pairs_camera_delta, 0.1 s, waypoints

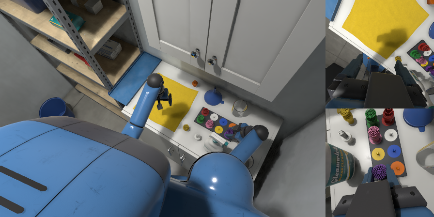R 384 138 1199, -34 10 94, 55 -78 28, 36. L -9 -32 1160, 11 41 91, 99 2 -13, 94. Base. Camera 1246, -11 -41 -91

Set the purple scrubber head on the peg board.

R: position x=+3 y=+7 z=+15 rotation rx=-0.2 ry=+0.4 rz=+0.7 grip=-11 | L: position x=+0 y=+0 z=+0 | base forward=+0 left=+0 turn_left=+0.0
